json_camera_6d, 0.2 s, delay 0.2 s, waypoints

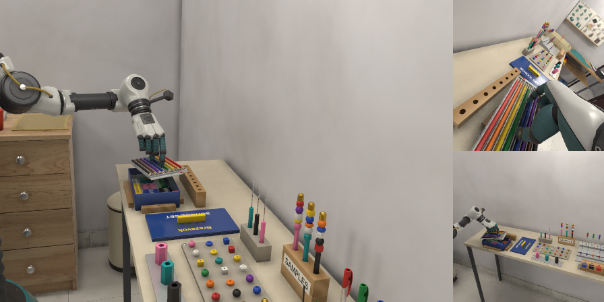R -202 26 1238, 4 96 28, 50 22 -84, 37, tips 15 11 125, 15 80 125, 6 45 63, -10 42 56, -22 42 51. Base. Camera 494, 5 -95 -29
{"arm": {"position": [-0.202, 0.026, 1.238], "rotation": [0.865, -0.168, 0.473, 0.501, 0.221, -0.837], "gripper": 0.037, "thumb": [0.015, 0.011, 0.125], "index": [0.015, 0.080, 0.125], "middle": [0.006, 0.045, 0.063], "ring": [-0.010, 0.042, 0.056], "little": [-0.022, 0.042, 0.051]}, "base": [0.000, 0.000, 0.000]}

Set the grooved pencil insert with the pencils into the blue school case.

{"arm": {"position": [-0.209, 0.045, 1.208], "rotation": [0.954, -0.120, 0.275, 0.296, 0.220, -0.930], "gripper": 0.021, "thumb": [0.016, 0.030, 0.123], "index": [0.017, 0.062, 0.123], "middle": [0.006, 0.045, 0.063], "ring": [-0.010, 0.042, 0.056], "little": [-0.021, 0.042, 0.051]}, "base": [0.000, 0.001, 0.000]}
